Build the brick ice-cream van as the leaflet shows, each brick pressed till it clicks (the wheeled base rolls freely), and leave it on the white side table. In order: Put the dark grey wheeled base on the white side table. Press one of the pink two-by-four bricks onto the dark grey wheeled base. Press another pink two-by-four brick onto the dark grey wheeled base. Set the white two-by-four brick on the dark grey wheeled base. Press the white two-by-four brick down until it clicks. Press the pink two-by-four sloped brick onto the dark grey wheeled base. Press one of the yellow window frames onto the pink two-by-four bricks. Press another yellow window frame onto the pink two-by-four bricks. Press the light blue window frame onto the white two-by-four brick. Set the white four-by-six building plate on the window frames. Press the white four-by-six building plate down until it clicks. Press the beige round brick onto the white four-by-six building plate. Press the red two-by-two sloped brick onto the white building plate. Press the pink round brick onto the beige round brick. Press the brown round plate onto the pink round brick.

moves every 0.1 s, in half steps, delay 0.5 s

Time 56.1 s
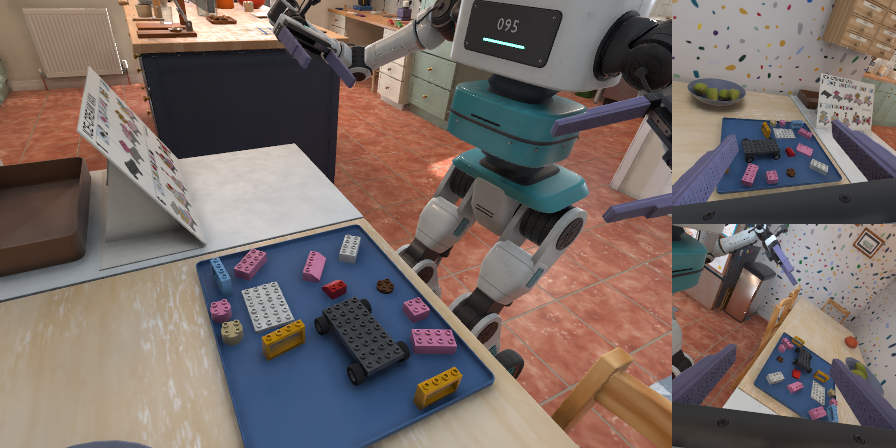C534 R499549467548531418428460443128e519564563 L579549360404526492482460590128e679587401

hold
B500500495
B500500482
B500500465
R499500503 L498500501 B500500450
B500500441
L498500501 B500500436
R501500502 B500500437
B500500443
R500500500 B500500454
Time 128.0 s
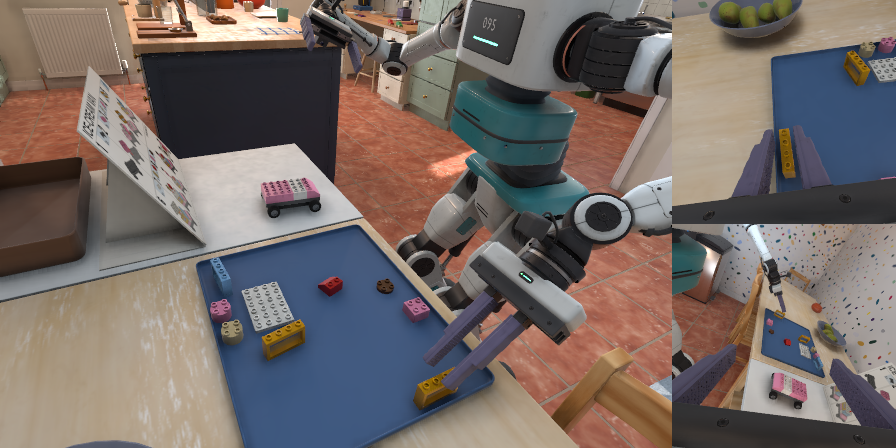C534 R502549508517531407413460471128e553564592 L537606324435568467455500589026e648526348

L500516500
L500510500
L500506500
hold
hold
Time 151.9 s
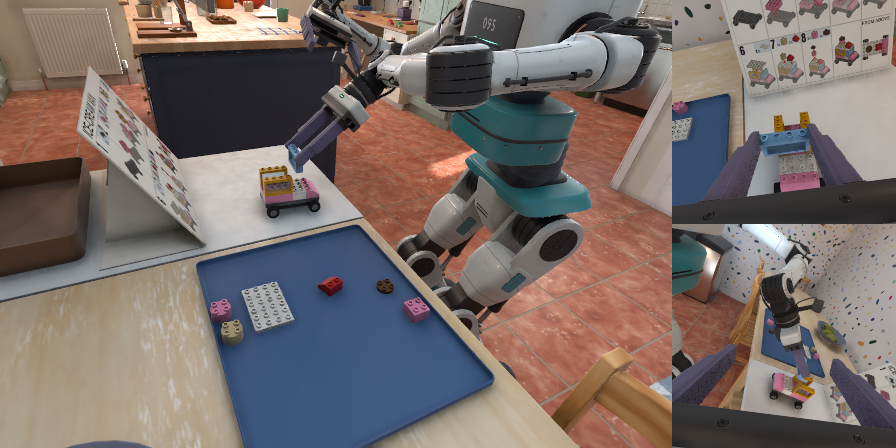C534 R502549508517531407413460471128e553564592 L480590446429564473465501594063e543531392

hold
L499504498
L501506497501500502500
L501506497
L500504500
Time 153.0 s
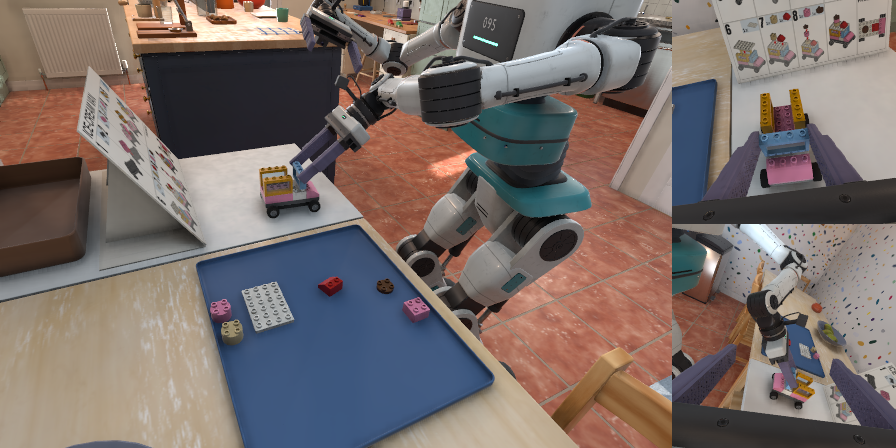C534 R502549508517531407413460471128e553564592 L481601449428564475466499594063e543538394

L500504500
L502510499
L502514499501500497500
L503522498501500495500
L505530497
L505526497501500495500
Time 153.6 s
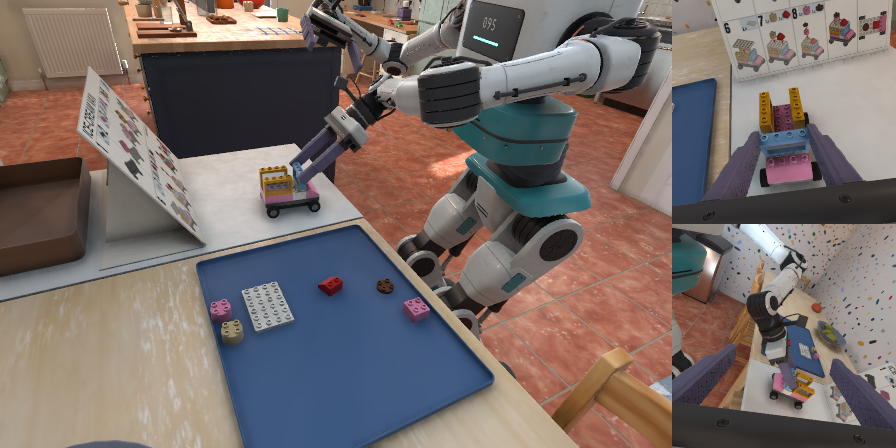C534 R502549508517531407413460471128e553564592 L481601449428565474466500594063e543538395

hold
hold
hold
L503516498500500496500
L502508499501500497500
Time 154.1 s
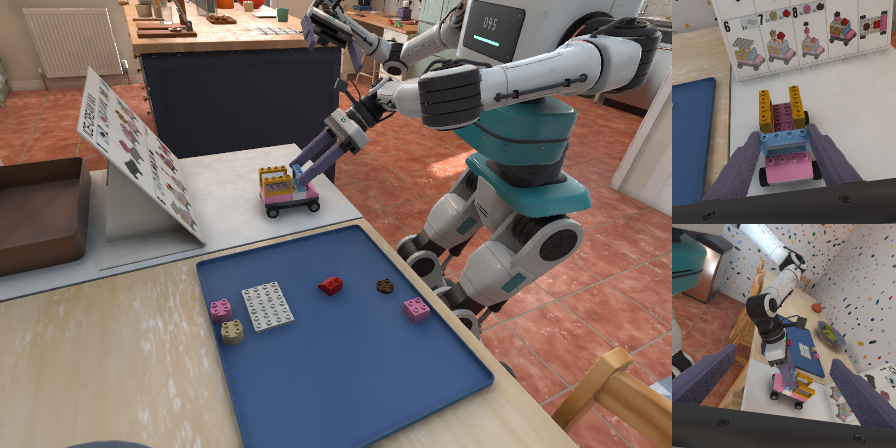C534 R502549508516531406413460471128e553564592 L481602449428564474466500594063e543539395

L500504500500500500500
L498502501500500500510
L500502500500500500509
L500502500
hold
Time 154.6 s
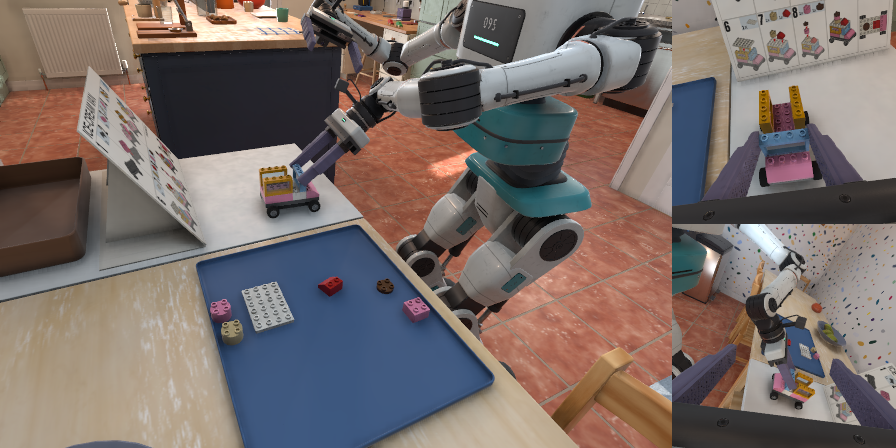C534 R502549508516531406413460471128e553565592 L481602449428564474466500594063e543539395

L500496500
L500478500
L499458498
L497438488e500458481
L497432472
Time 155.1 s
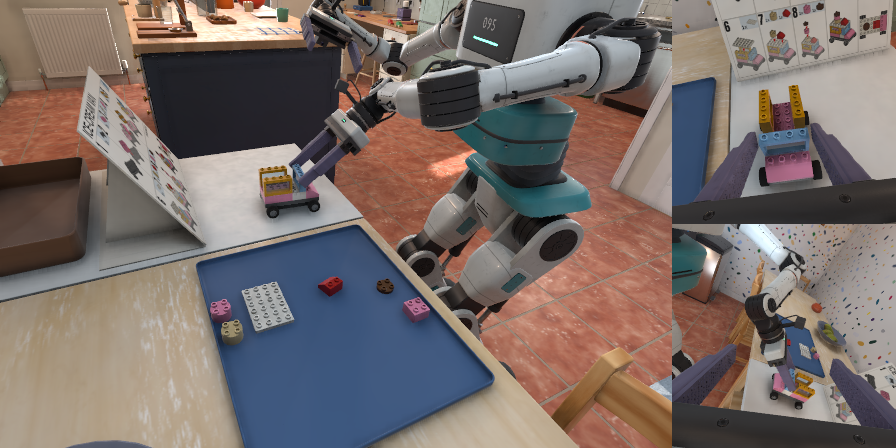C534 R502549508517531407413460471128e553564592 L481602449428564474466500594072e543539395

L495454440500498500500
L492484409499496498535
L490504397
L491518398500498500500
L493524399500496500500e548502432
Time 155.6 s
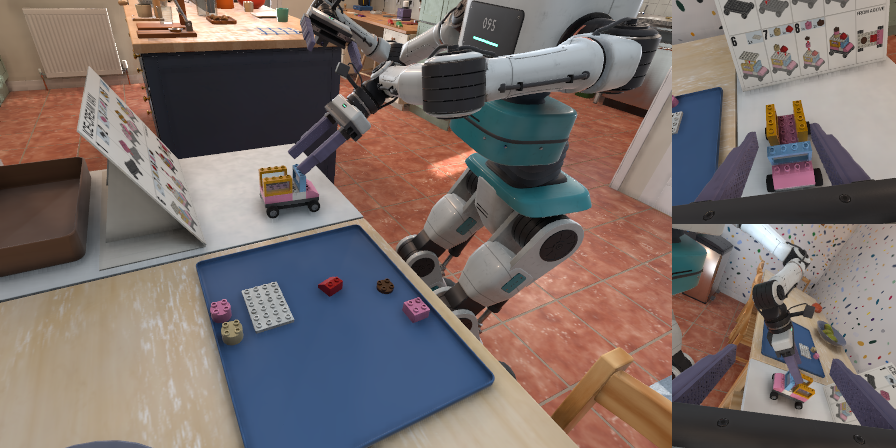C534 R502549508517531406413460471128e553565592 L481594448428564474466500594072e543534393

L492524397500496500500e549496438
L492524400500496500500
L492526400
L492526400500496500500
L491524398e547500462
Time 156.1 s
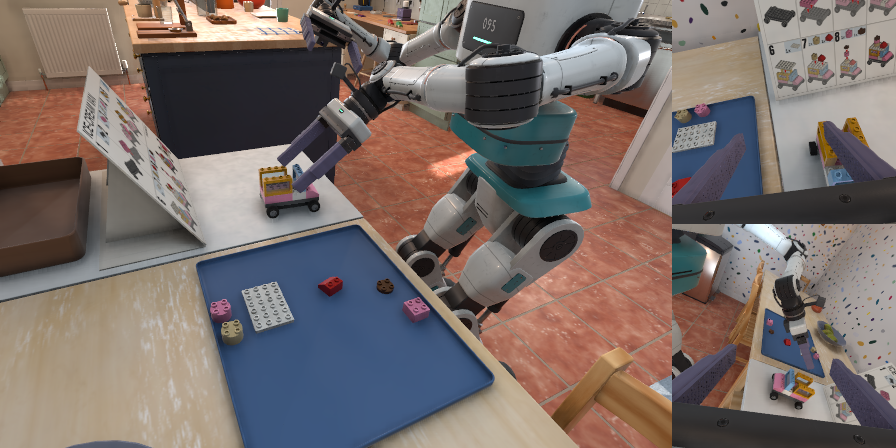C534 R502549508517531406413460471128e553565592 L479590421429565473464500593107e553530374

L492526400500498500500e548498464
L492526400500496500500e546500468
L493526406
L492522416
L496522435
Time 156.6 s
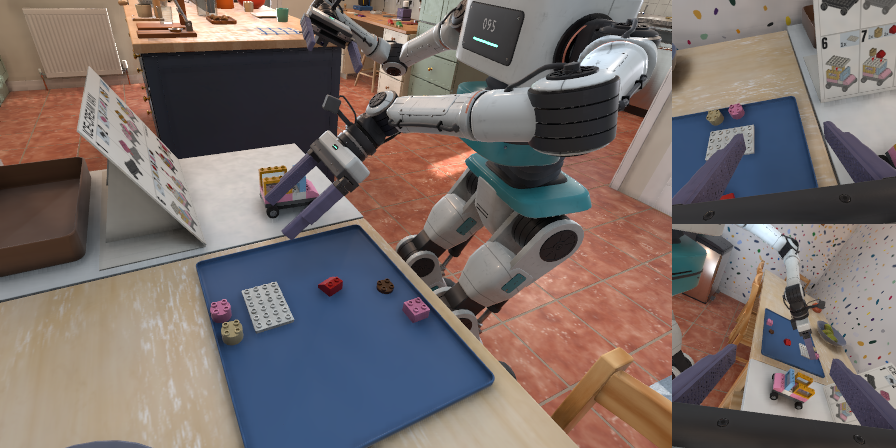C534 R502549508517531407413460471128e553565592 L477597393430565470461500592107e567531358

L497518455500498500500
L498510478
hold
hold
L500514500498500501500
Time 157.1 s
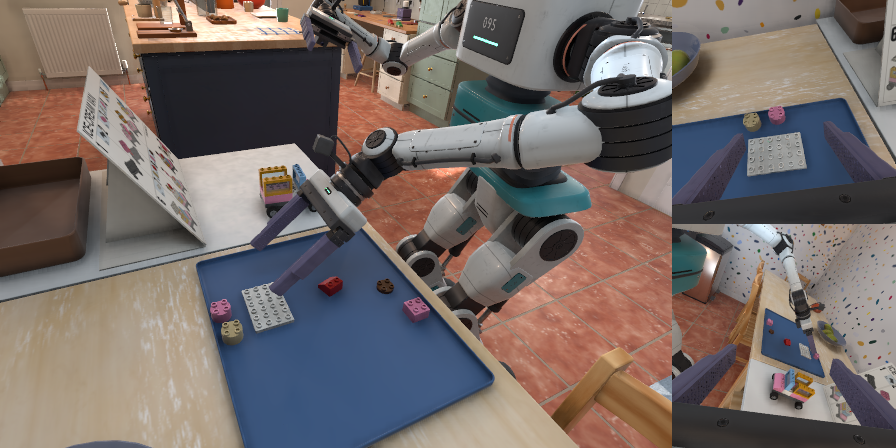C534 R502549508517531406413460471128e553564592 L475604367430565469459500591107e579531350

L497530499
L497540499e486512508
L500542500
L502536499
L501526502
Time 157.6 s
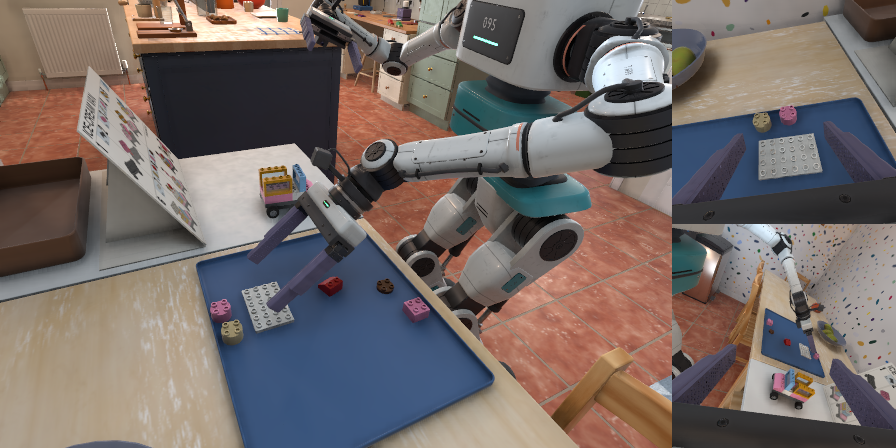C534 R502549508517531407413460471128e553564592 L475606363431565468458500591107e581532350

L501514502
L500506500
hold
hold
L500500500500500500460
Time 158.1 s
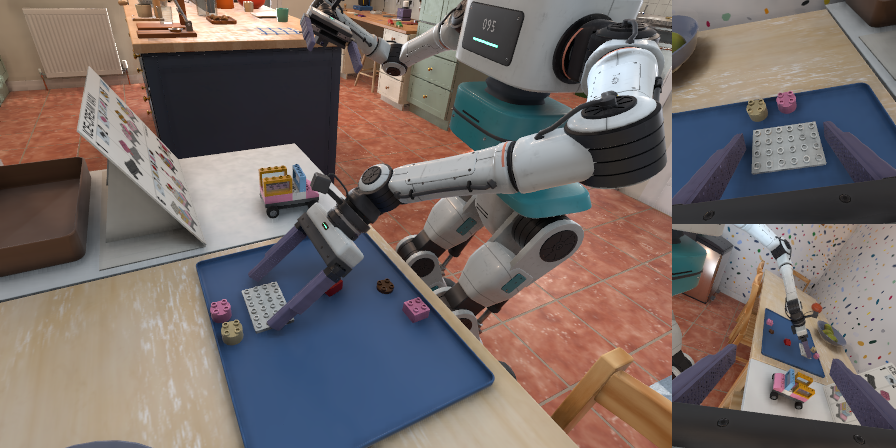C534 R502549508517531407413460471128e553565592 L475617363430564468458500591107e578537351

L500500500500500500460
L500500500500500500460
hold
L500500500500500500490
L500500500500500500490
L500500500500500500490
hold
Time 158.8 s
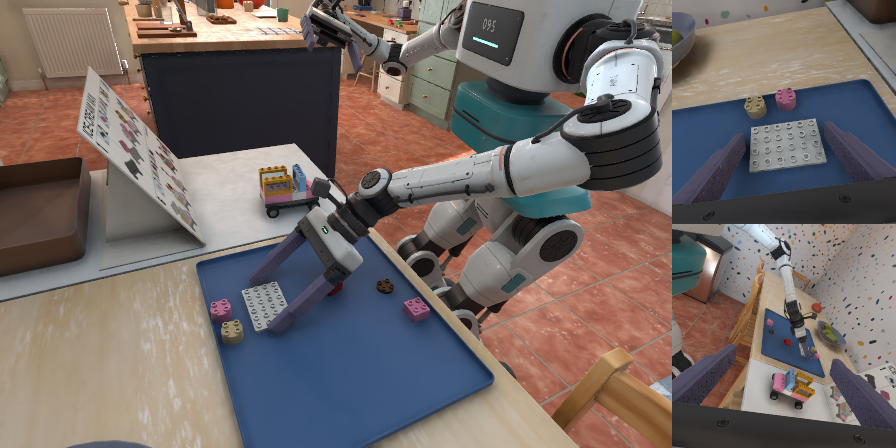C534 R502549508517531407413460471128e553565592 L474618363430564468458500591107e578538352

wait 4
L500480507500506500500
L499460517500514500500
L497450537500522500500
L494450557500530500500e513466490
L493456567500536500500
L494464569500536500500
L494472569500536500500
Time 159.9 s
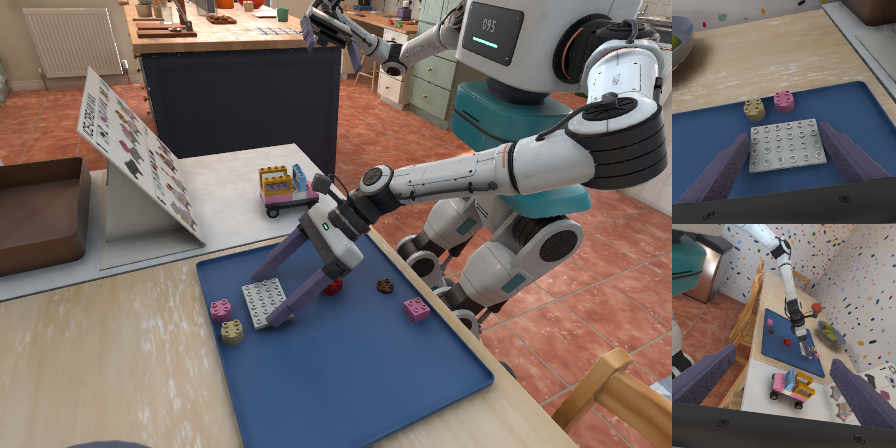C534 R502549508517531407413460471128e553565592 L474615364429564470462500592095e579537351

L496476568500538500500
L498480567502538499500e496474500
Re500496500 L499480564502536499500e490466506
L497482562500536500500
L499484561500536500500e486476508
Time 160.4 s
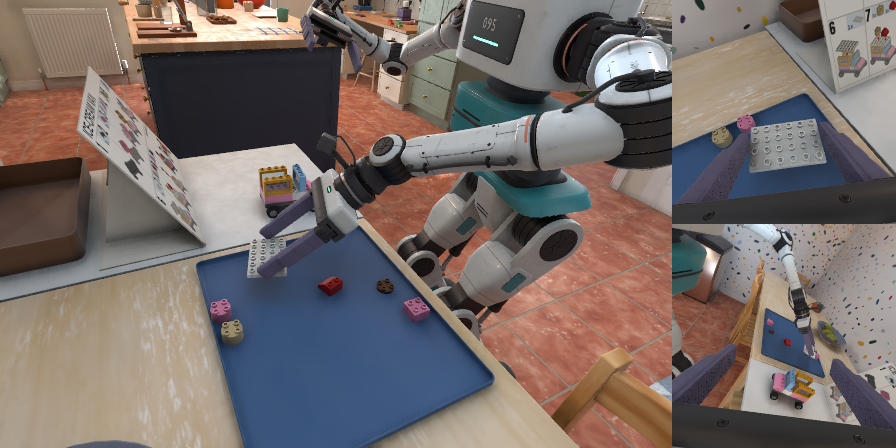C534 R502549508517531406413460471128e553565592 L473603381424564493491501600095e582529349

L500484563502536499500e479470515
L501484560502536499500e471458522
L499484549500530500500e472458524
L499486540498524501500e481478516
L500490539498524501500e494520501
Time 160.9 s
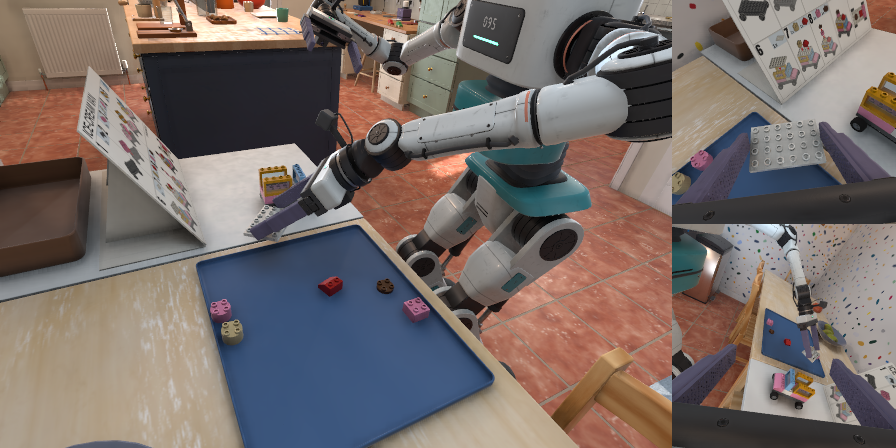C534 R502550508517531406413460471128e553564592 L472597399426564520527501596095e580522350

L503488547500528500500
L503486556502534499500
L505484562500538500500
L505484567500538500500
L503484571500536500500
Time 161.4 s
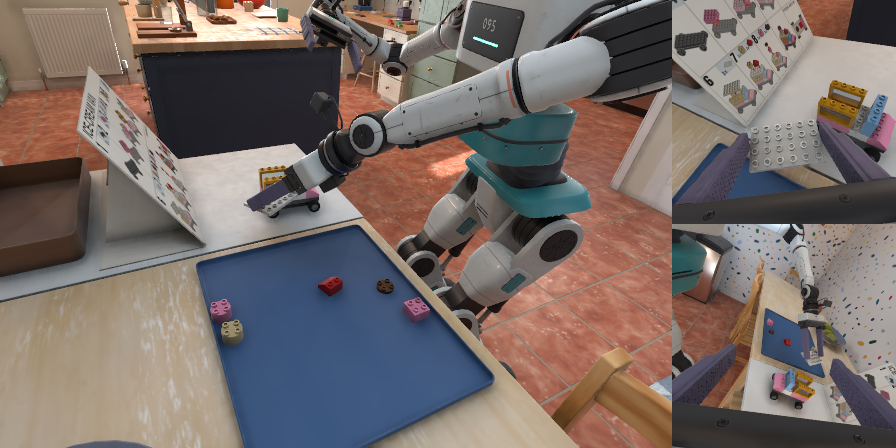C534 R502549508516531406413460471128e553565592 L472593412434564539551501586095e574514354

L502488573501536502500
L502498573501536502500
L504512572500534500500
L504524554500526500500
L502532527500516500500
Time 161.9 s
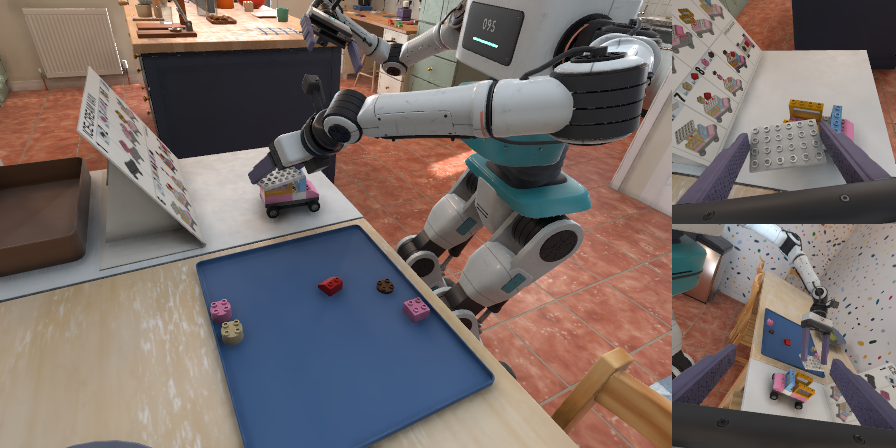C534 R502549508517531407413460471128e553565592 L472589430452565560578500563095e571526356

L501524509500508500500
hold
hold
L499502498499502503500
L499506498
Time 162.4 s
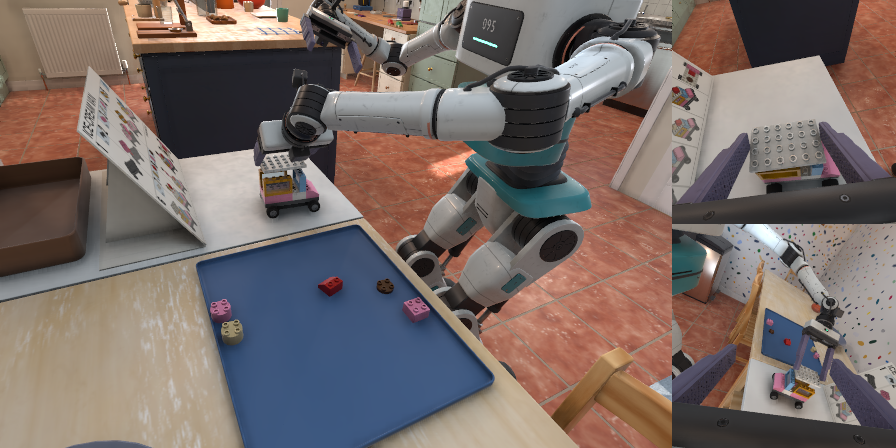C534 R502550508517531407413460471128e553565592 L473592447472564571593500536095e559534366

L498506501
L498504501
hold
hold
hold
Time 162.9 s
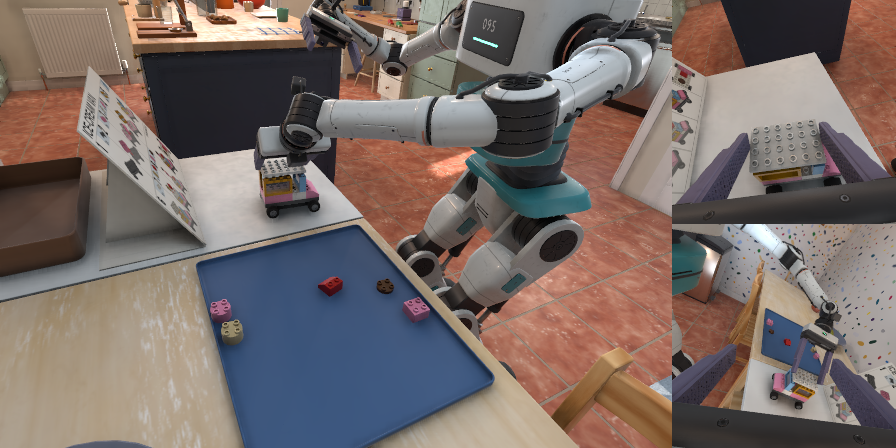C534 R502549508517531407413460471128e553565592 L473594448474564572594501533095e558537368

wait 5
L502500499499500498500
L502502499497500495500
L500504500
L500504500
L499506498501500502500
L501510497502500503500
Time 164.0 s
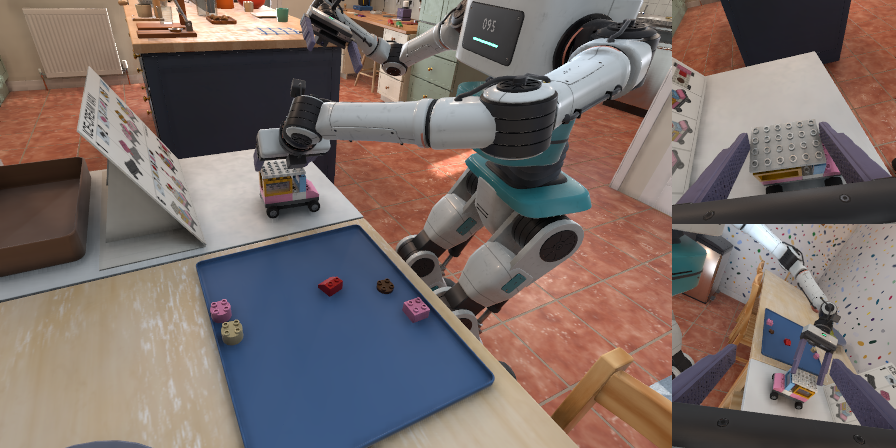C534 R502549508517531407413460471128e553565592 L473595448474564572594501534095e558537369

L501514497
L502518496499502498500
L502520496496502498500
hold
hold
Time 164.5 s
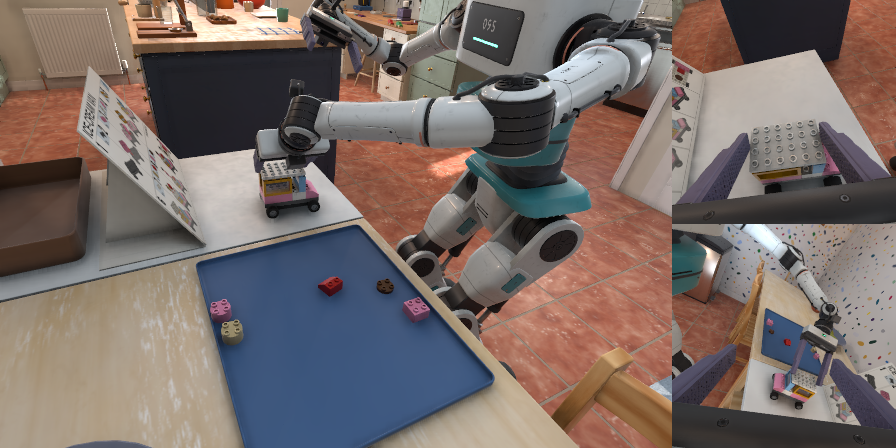C534 R502549508517531407413460471128e553565592 L473596448474565572594500534095e557537369

L502512499497500499500
L500506500
L497502499500500500500
L498502501500500500510
L500502500500500500509
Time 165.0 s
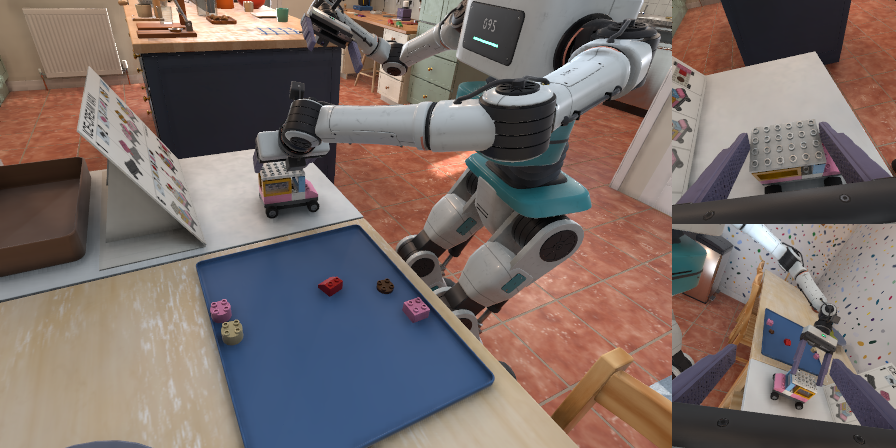C534 R502549508516531406413460471128e553565592 L472596447474564573594500534095e557538369

hold
hold
L498498501
L500490500
L500484500e501482497
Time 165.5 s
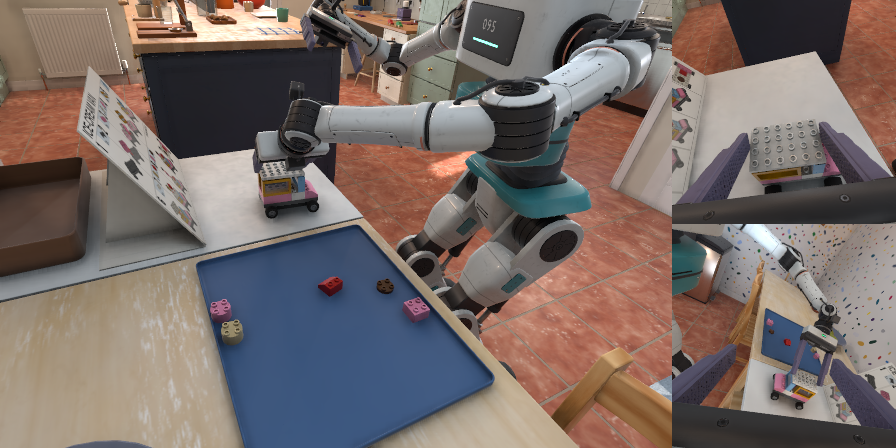C534 R502549508517531407413460471128e553565592 L472596447474564573594500534095e558538369

L500484500498500501500e499482498
L500488500
L502494499
hold
hold
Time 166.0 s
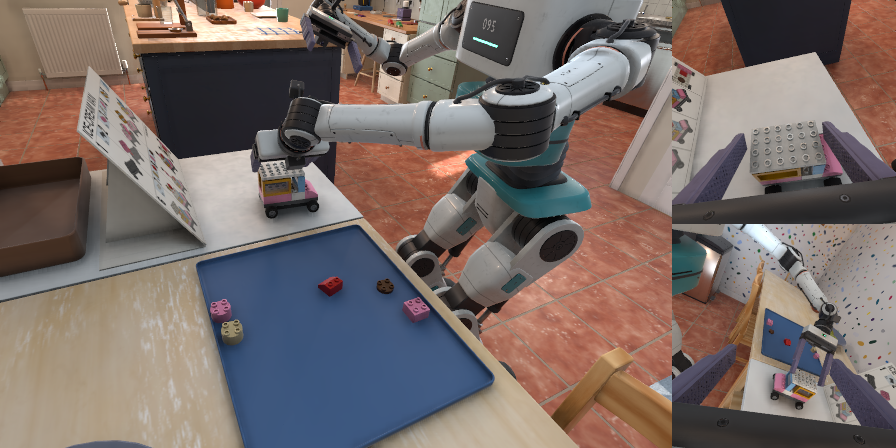C534 R502549508517531407413460471128e553565592 L472595447474564573594500534104e558538369

L499500498499500498460
L499500498499500498460
L498500501500500500460
hold
L500500500500500500460
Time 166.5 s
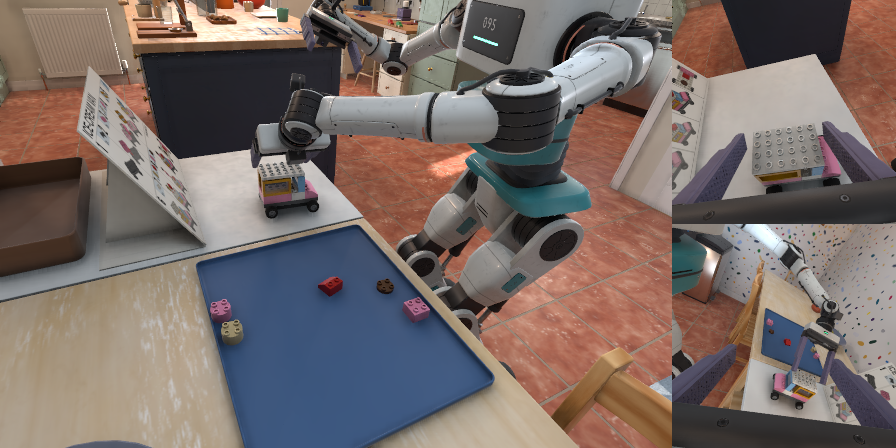C534 R502549508517531407413460471128e553564592 L473592447474564572594501534104e558535368

L500500500500500500460
L500500500500500500460
L500500500500500500464
hold
hold
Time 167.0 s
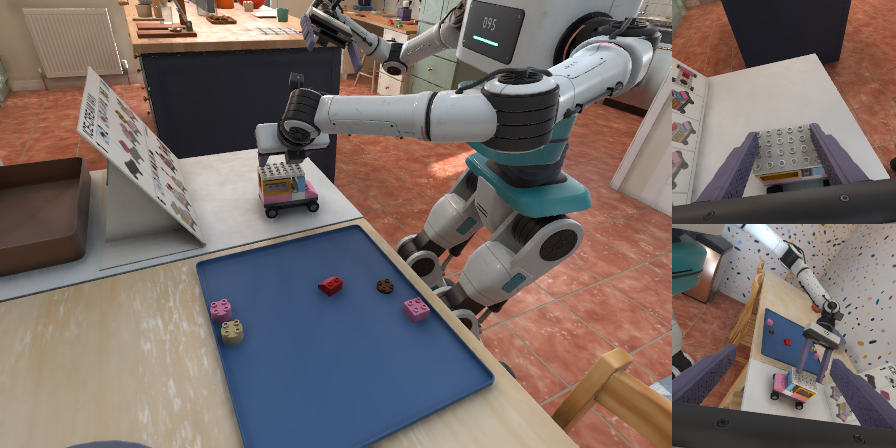C534 R502549508517531407413460471128e553564592 L472592447474564572594500534064e557535369

hold
L500506500
L500514500
L502518499
L503520498499502498500
L504528495497502495500
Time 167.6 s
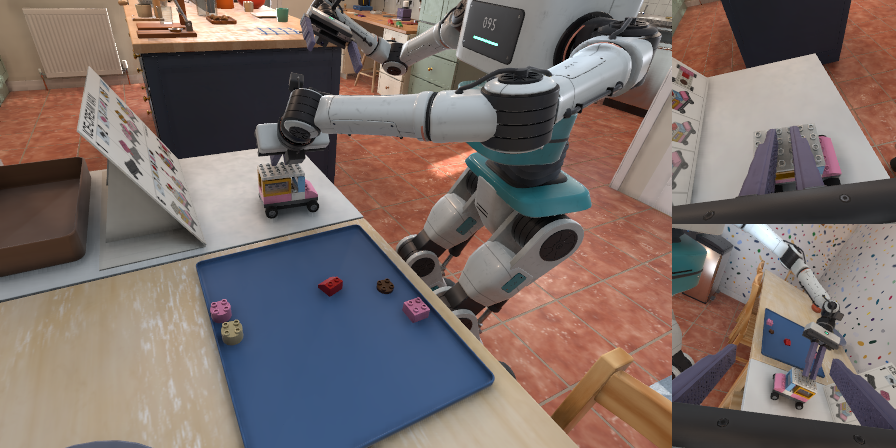C534 R502549508517531407413460471128e553564592 L472592447474565572594500534018e557535369

L506542490
L510554489494502494500
L512564488492502491500
L512562488
hold
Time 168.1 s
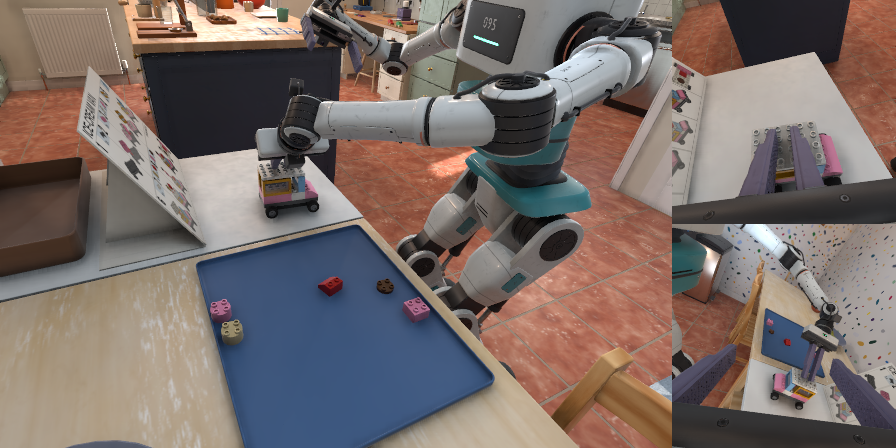C534 R502549508516531407413460471128e553564592 L472594448474564572594500533018e557537369

hold
L512556488
L506532494493502497500
L501504497497500499500
L499482494499498498500
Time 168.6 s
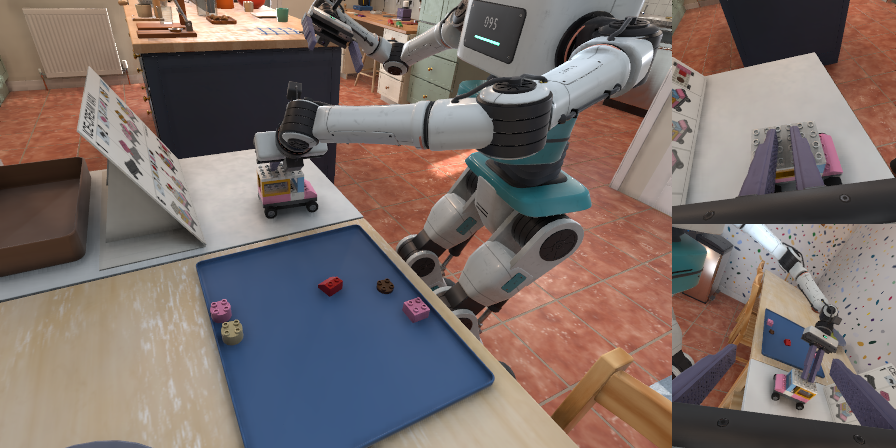C534 R503549508516531406413459471128e554564592 L472595447475563573594500533018e557538370

L497464483499494498500
L495468452498484501500
L490488417498474501525
L490504401500468500500e546484452
L490512401503464501500
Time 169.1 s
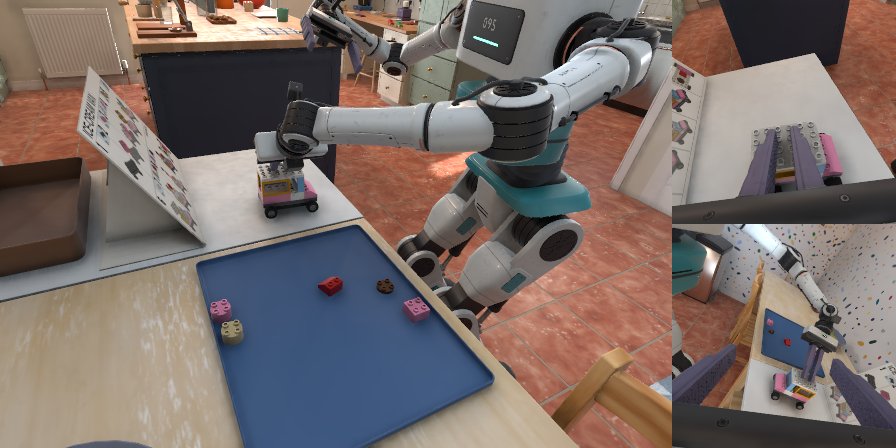C534 R502550508517531406413460471128e553565592 L472595447475563574594500533018e557539369

L489516407503464501500
L489518411500464500500
L490518413500462500500
L489516416501462502500
L492516416501464502500
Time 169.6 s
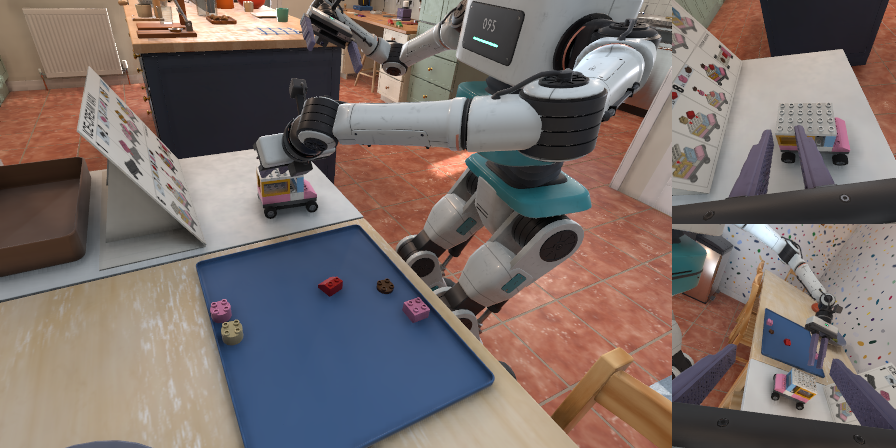C534 R502549508517531406413460471128e553565592 L470590431461563567587500550030e565533360

L492516416500464500500
L492516416500462500500e511460491
Re503496501 L491516419498464501500e500452500
L492512432498470501500e495462503
L495512449500478500500
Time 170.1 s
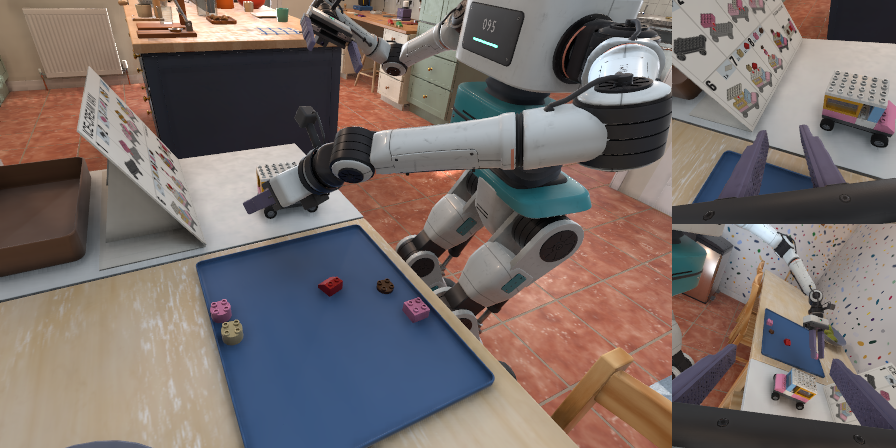C534 R502549508517531407413460471128e553565592 L467595403437562548561500580043e577532351

L497510460500482500500e490470506
L497508460500482500500e505500497
L495510440500476500500e521540485
L493516411500468500500
L495518398500464500500
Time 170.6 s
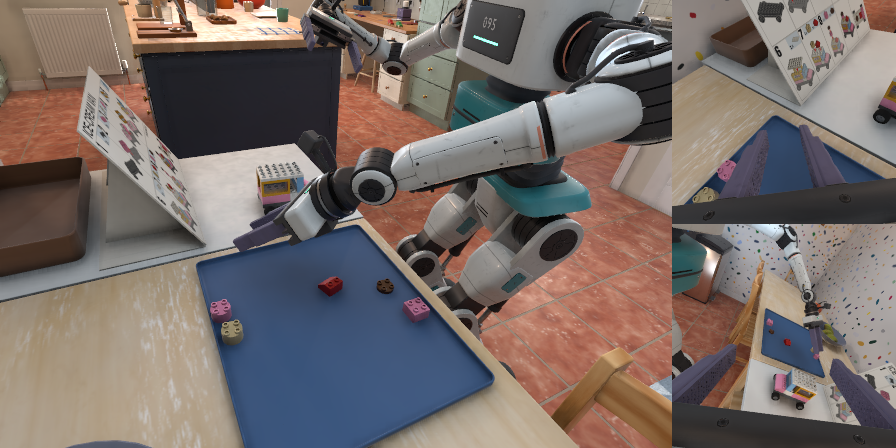C534 R502549508517531406413460471128e553564592 L465599383425561526533500594043e580523350

L495516398499466503500
L497514413499474503500
L497512437500482500500
L497506464500490500500
L497502488
